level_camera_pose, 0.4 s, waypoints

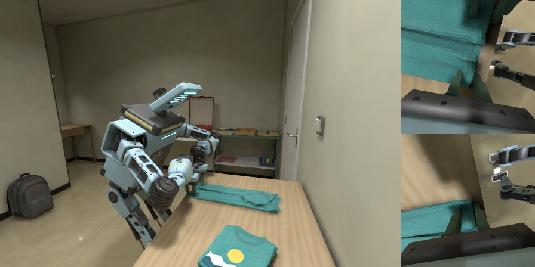R -64 551 980, 13 99 10, -93 9 36, 28. L -18 551 1095, 3 99 -16, -93 9 36, 28. Base. Camera 1346, 0 20 98, 100 2 0
R484638495513599510407509536028 L496638524503599484407509536028 B500500500

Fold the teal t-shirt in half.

R485638494513599510407509536018 L497638523504599484407509536014
